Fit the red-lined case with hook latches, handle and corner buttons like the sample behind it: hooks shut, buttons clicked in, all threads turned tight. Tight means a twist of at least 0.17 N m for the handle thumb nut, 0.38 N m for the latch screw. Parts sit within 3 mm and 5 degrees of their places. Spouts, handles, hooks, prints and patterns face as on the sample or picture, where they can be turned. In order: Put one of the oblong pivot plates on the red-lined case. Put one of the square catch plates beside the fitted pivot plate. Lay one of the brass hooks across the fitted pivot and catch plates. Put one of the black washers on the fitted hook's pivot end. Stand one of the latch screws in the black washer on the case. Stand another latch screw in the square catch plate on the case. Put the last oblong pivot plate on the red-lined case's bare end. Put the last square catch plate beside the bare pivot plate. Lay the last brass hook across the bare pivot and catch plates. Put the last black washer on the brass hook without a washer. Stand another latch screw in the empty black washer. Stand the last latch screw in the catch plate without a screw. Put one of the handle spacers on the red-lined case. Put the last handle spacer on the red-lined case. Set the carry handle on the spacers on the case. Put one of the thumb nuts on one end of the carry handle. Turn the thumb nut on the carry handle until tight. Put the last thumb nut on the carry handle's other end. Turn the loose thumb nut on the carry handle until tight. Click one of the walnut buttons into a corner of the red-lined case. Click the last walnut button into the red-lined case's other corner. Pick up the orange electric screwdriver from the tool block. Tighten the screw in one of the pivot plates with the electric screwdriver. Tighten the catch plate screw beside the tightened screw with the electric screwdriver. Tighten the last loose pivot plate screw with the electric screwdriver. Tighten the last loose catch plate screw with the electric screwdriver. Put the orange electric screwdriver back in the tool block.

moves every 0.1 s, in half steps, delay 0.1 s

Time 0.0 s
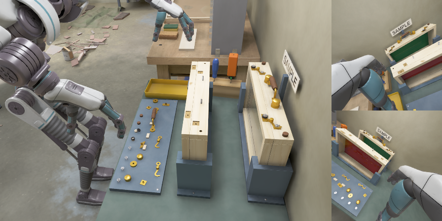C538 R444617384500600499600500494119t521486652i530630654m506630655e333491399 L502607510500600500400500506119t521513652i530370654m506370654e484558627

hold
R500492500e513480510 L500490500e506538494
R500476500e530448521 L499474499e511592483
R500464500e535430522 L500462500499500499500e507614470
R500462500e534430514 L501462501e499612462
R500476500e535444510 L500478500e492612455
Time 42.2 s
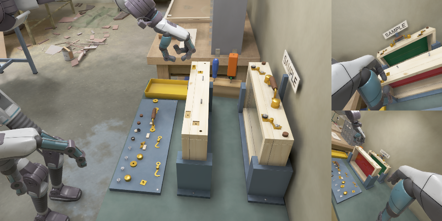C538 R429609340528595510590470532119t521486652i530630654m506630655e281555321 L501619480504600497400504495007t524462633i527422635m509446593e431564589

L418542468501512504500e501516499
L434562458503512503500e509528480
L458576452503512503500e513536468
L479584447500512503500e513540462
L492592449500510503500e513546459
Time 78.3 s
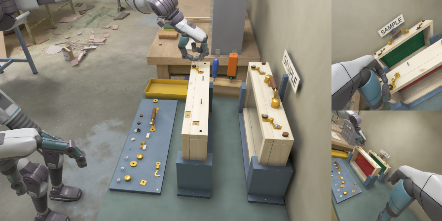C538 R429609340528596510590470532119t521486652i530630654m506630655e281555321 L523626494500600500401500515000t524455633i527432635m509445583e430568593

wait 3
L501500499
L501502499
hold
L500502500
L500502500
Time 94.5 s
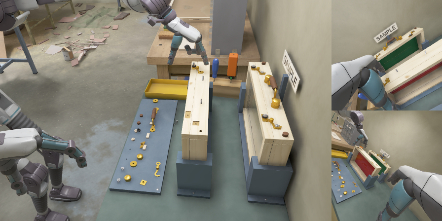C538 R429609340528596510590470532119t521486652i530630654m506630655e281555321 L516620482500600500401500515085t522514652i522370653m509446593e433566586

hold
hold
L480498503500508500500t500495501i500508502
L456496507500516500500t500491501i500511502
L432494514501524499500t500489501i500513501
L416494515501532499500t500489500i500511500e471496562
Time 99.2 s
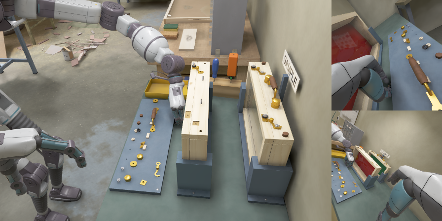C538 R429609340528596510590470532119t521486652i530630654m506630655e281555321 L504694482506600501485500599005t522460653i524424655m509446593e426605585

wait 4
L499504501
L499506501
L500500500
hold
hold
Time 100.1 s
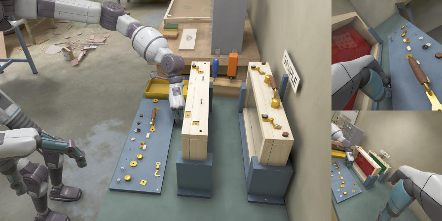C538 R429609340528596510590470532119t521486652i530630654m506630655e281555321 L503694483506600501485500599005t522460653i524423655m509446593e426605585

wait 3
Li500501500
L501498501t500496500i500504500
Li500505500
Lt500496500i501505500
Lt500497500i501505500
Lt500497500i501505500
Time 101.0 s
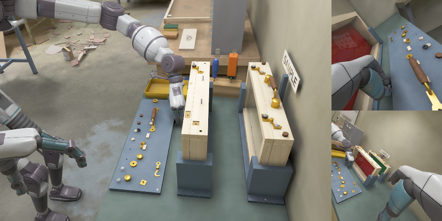C538 R429609340528596510590470532119t521486652i530630654m506630655e281555321 L504694483506600501485500599000t522455653i525430655m509446593e426605585

Lt499497500i500505500
Lt499496500i500505500
Lt500499500i500502499
Lt501496499i501505498m500500497
Lt501495498i501505497m500501496
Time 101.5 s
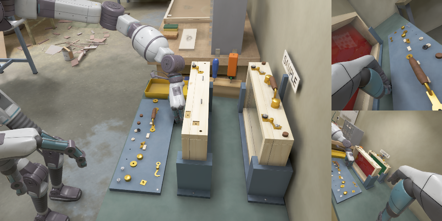C538 R429609340528596510590470532119t521486652i530630654m506630655e281555321 L504694483506600501485500599000t521453653i525434655m509446592e426605585

Lt501493498i501506498m500501496
Lm500500496
Lt501496499m500500496
Lm500500496
Lm500500496
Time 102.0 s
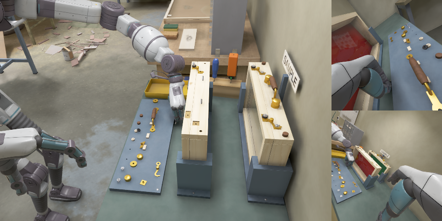C538 R429609340528596510590470532119t521486652i530630654m506630655e281555321 L504694483506600501485500599000t521450652i525437654m509446586e426605585

hold
Lm500499498
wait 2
Lt501500500i500501500
Lt501508501i499491501m500500504
Lt501516501i498481501m500500508
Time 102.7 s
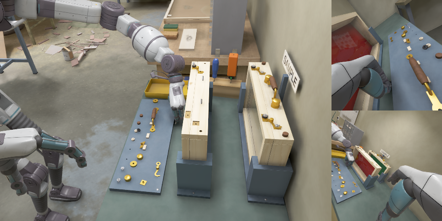C538 R429609340528596510590470532119t521486652i530630654m506630655e281555321 L504694483506600501485500599000t521451652i525436654m509445583e426605585

Lt500518501i497479501
Lt500513500m500500503
Lm500500503
hold
Lt501502501
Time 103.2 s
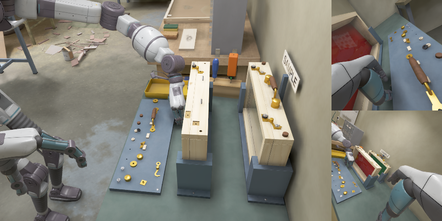C538 R429609340528596510590470532119t521486652i530630654m506630655e281555321 L504694483506600501485500599018t521469653i522415655m509446592e426605585

Lm500500501
hold
L499500499500502500500t501501500
L497500497500508500500
L497500497500512500500
L500500497500514500500
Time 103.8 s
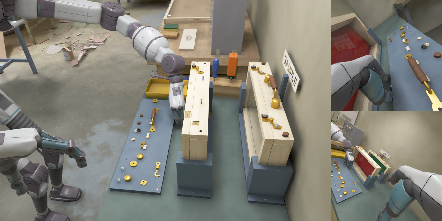C538 R429609340528596510590470532119t521486652i530630654m506630655e281555321 L503694482506600501490500599019t521470653i522415655m509446593e426606584

L500500497500512500500
Lt501500500
Lt500499500
hold
hold
L500490497
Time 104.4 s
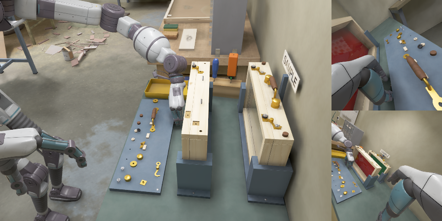C538 R429609340528596510590470532119t521486652i530630654m506630655e281555321 L503694482506600500495500600019t522470653i522415655m509446593e426607583

L500482492500500497500
L497482486500502494500
L490492482500504492500
L489500480500504489500
L489502480500502489500
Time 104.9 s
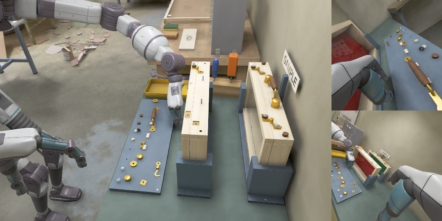C538 R429609340528596510590470532119t521486652i530630654m506630655e281555321 L502691477514599500497500600019t522469653i522415655m509446593e427605584

L493502487e503492500
hold
hold
hold
hold
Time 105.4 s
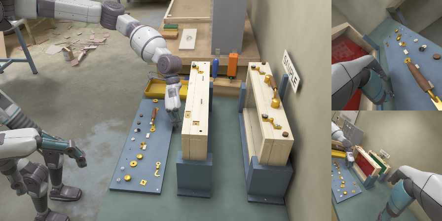C538 R429609340528596510590470532119t521486652i530630654m506630655e281555321 L501691476515599500497500600019t522469653i522415655m509446593e427604584

L500502500
L500504500
L500506500
L500508500
L500508500
L499506499
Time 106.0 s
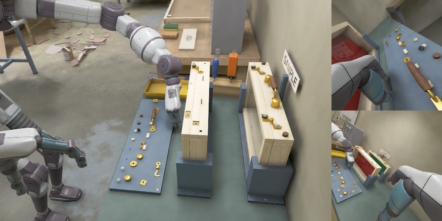C538 R429609340528596510590470532119t521486652i530630654m506630655e281555321 L501692476515599500497500600018t521469653i522415655m509446593e427605583

L500500500
L500498500
hold
hold
hold
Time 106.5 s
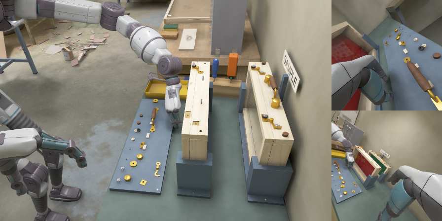C538 R429609340528596510590470532119t521486652i530630654m506630655e281555321 L501692476515599501497500600018t521469653i522415655m509446593e427605583

hold
hold
L500502500
L501502499
L504502499
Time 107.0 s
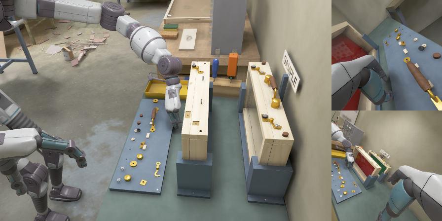C538 R429609340528596510590470532119t521486652i530630654m506630655e281555321 L502692476515599500497500600018t521469653i522415655m509446593e427605583

L506502497
L506502497
L506502497
L507502499
L506502500
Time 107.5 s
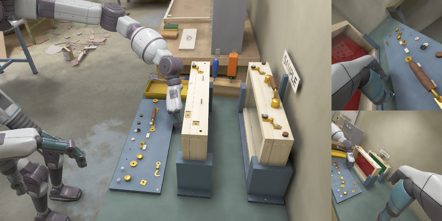C538 R429609340528596510590470532119t521486652i530630654m506630655e281555321 L503693476515599500497500600019t521469653i522415655m509446593e427606582

L504502499
hold
L501498499
L500496500
L500492500
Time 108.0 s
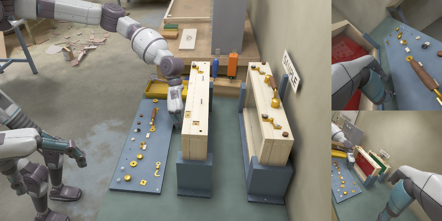C538 R429609340528596510590470532119t521486652i530630654m506630655e281555321 L504693475515599500497500600019t521469653i522415655m509446593e427606581

L500492500
L501492501
hold
hold
hold
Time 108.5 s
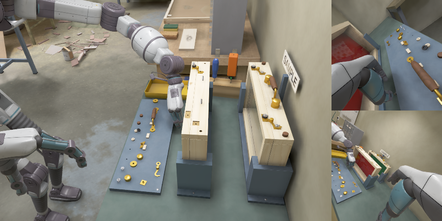C538 R429609340528596510590470532119t521486652i530630654m506630655e281555321 L504691476515599500497500600019t521469653i522415655m509446593e427605581

L497500500
L494500500
L492500500
L490500501
L490502501
L492504500
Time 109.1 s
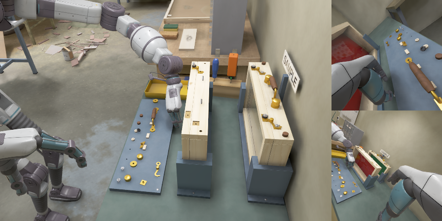C538 R429609340528595510590470532119t521486652i530630654m506630655e281555321 L502691476515599500497500600019t521469653i522415655m509446593e427605583

L496506499
L499508499
hold
L500500500
hold
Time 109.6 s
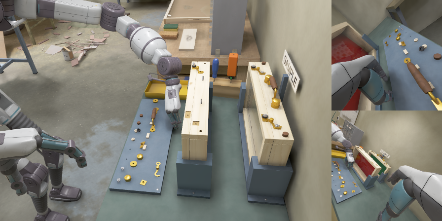C538 R429609340528596510590470532119t521486652i530630654m506630655e281555321 L501692476515599501497500600019t521470653i522415655m509446593e427606583

hold
hold
hold
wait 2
L500502500
hold
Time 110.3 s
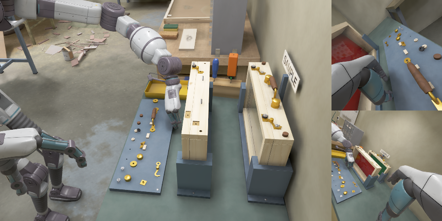C538 R429609340528596510590470532119t521486652i530630654m506630655e281555321 L501692476515599500497500600019t521470653i522415655m509446593e427606583

L501502499
L503502497t501499500
L504502499
L504502499
L503502497
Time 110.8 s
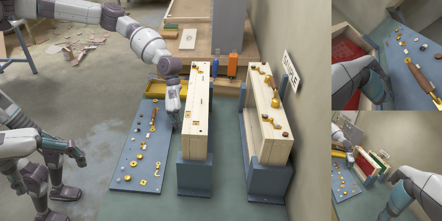C538 R429609340528596510590470532119t521486652i530630654m506630655e281555321 L502692475515599501497500600018t521469653i522415655m509446593e427606582

L503502497
hold
hold
hold
hold
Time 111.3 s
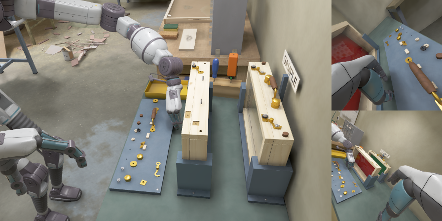C538 R429609340528596510590470532119t521486652i530630654m506630655e281555321 L502692475515599501497500600018t521469653i522415655m509446593e427606582

hold
L504502499
L506502497t501500500
L506502497
L504502499
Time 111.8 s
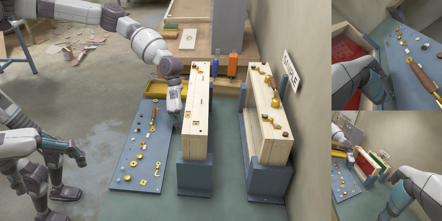C538 R429609340528596510590470532119t521486652i530630654m506630655e281555321 L503693475515599501497500600018t521469653i522415655m509446593e427606581

hold
L500500500
L500498500
Lt500501500
L501496499t500501500
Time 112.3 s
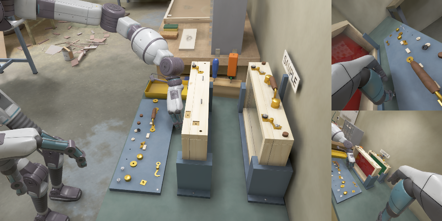C538 R429609340528596510590470532119t521486652i530630654m506630655e281555321 L503692475515599501497500600018t522469653i522415655m509446593e427606581

L500494500
L500494500
hold
hold
hold
L497500500
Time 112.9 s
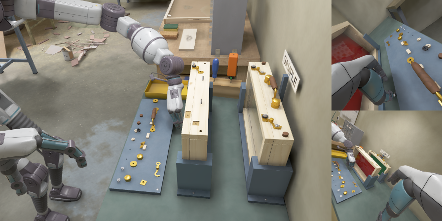C538 R429609340528596510590470532119t521486652i530630654m506630655e281555321 L504691475515599500497500600019t522470653i522415655m509446593e427606581

L493500501
L491500503
L490502504
L491504503
L496508501
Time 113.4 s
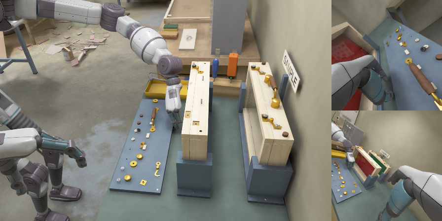C538 R429609340528596510590470532119t521486652i530630654m506630655e281555321 L501692475515599500497500600019t522470653i522415655m509446593e427606583

L500508500
hold
L500500500
hold
hold
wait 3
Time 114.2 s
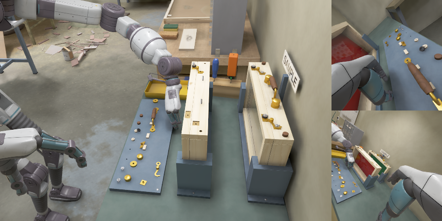C538 R429609340528596510590470532119t521486652i530630654m506630655e281555321 L501692475515599501497500600019t522470653i522415655m509446593e427606583

L501502499t499499500
hold
L503502497
L504502496
L506502494
L507502496t501500501
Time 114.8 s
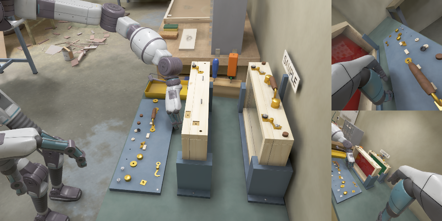C538 R429609340528596510590470532119t521486652i530630654m506630655e281555321 L502692474515599501497500600018t520469653i522415655m509446593e427607581

L507502496
L509502494t501500500
L509504494
L507506493
L506506494
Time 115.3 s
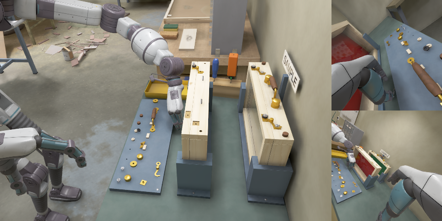C538 R429609340528596510590470532119t521486652i530630654m506630655e281555321 L504692473515599501497500600020t521471654i522415655m509446593e428607579

L506506494t501497500
L504504496
hold
L500500500
L500498500
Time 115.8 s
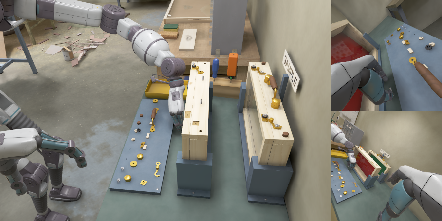C538 R429609340528596510590470532119t521486652i530630654m506630655e281555321 L505693472515599501498500600017t521468653i522415655m509446593e428607578

L500496500t501500500
L500494500
L500494500t500501500
hold
hold
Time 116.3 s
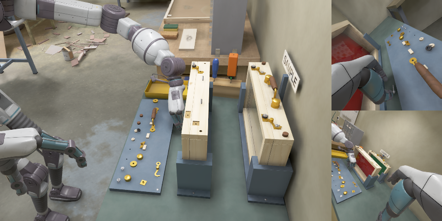C538 R429609340528595510590470532119t521486652i530630654m506630655e281555321 L505692472515599500497500600018t522469654i522415655m509446593e428607578

hold
hold
hold
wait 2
Lt500501500i500499500
Lt499508501i499490501
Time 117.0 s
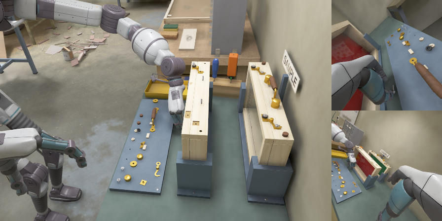C538 R429609340528596510590470532119t521486652i530630654m506630655e281555321 L505692472515599500497500600018t522469654i522415655m509446593e428607578

Lt499523502i499476502
Lt500535500i499463499
Lt501535497i500471497
Lt501524496i501480496
hold
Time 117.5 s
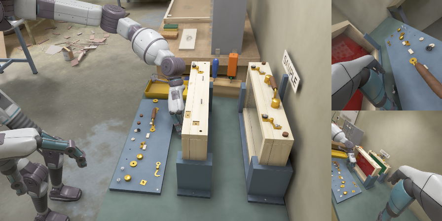C538 R429609340528596510590470532119t521486652i530630654m506630655e281555321 L505692472515599500497500600078t522510653i522377655m509446593e428607578

Lt500504499i500493498
hold
hold
hold
L500498500t500492502i500503501
L500496503500502497500t500489502i500506502
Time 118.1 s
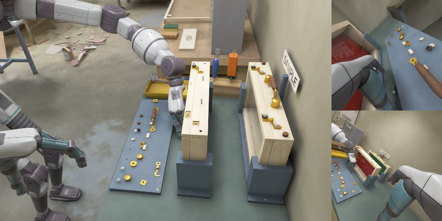C538 R429609340528596510590470532119t521486652i530630654m506630655e281555321 L505691472515599500498500600081t522510653i522372653m509446593e428607578

L500498503500504497500t500486501i500509502
L499500504t500488500i500510501
L497500503500504497500t500490500i500510500
L497500503t500491500i500510500
L497502503500504497500t500492499i500510500
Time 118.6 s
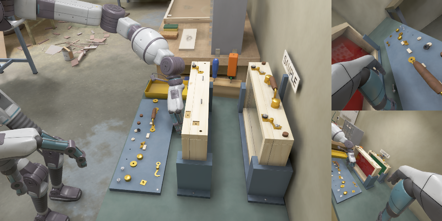C538 R429609340528596510590470532119t521486652i530630654m506630655e281555321 L504691473518598500501500600056t522493654i522387655m509446593e427607580

L497502503500504497500t500491493i499511497
L499502504500504497500t501489486i500510492
L499502504500504497500t502490484i501509487
L499502504500504497500t502494488i503508484
L497502503t501494492i503509488
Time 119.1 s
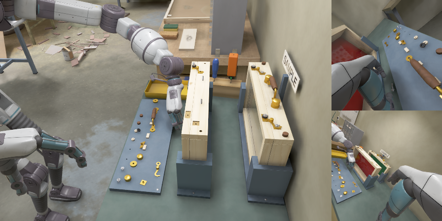C538 R429609340528596510590470532119t521486652i530630654m506630655e281555321 L504692474520598499504500600032t524478637i523405641m509446593e427607581

L497502503499502499500t500493496i502509494
L499502504499504499500t500496498i501504498
Lt500497500i500504500
L499502501501502499500t500496500i500504500
L499502501t500501500i500504500
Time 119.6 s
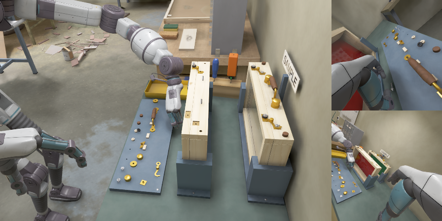C538 R429609340528596510590470532119t521486652i530630654m506630655e281555321 L504692475522598499507500600019t524470633i525415635m509446593e426608582

L499500501500502497500t500501500i500501500
L500500503t500498500i500501500
L499502501500502500500t500499499i500502499
Lt501497499i501504499m500500497
Lt500498500i500499500m499500500
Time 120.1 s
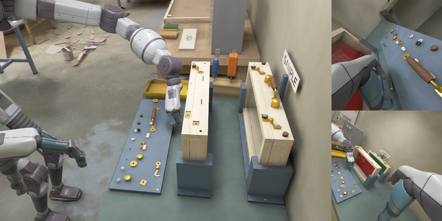C538 R429609340528596510590470532119t521486652i530630654m506630655e281555321 L503692475523597498508500600017t524470633i526418634m509446592e426608582

L500500500i500500501
Li500498501m500500502
Li500499500
L501504501500502500500
L501508501500504503500
L503512500500506503500
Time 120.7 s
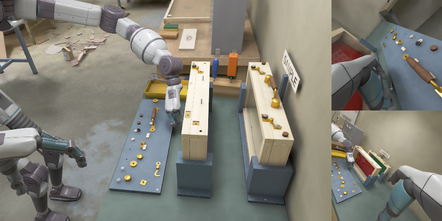C538 R429609340528596510590470532119t521486652i530630654m506630655e281555321 L504693475522597498509500600016t524468633i526416635m509446593e426609582

L503512500500506503500
L501510499500504503500
L503510500500504503500
L500512500e504500490
L500512500
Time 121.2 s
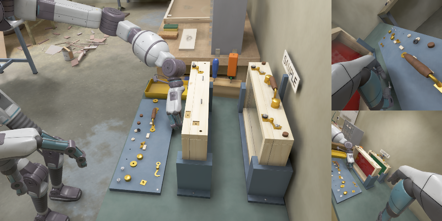C538 R429609340528596510590470532119t521486652i530630654m506630655e281555321 L504696475519598497514500599016t524468633i526416635m509446593e426611579

L500510500
L500510500
L500512500
L500510500
L500512500
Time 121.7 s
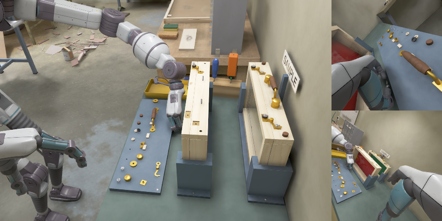C538 R429609340528596510590470532119t521486652i530630654m506630655e281555321 L504699475519598497514500599016t524468633i526416635m509446593e426612578

L501510501
L500500500
Li499499501
L500500500
hold
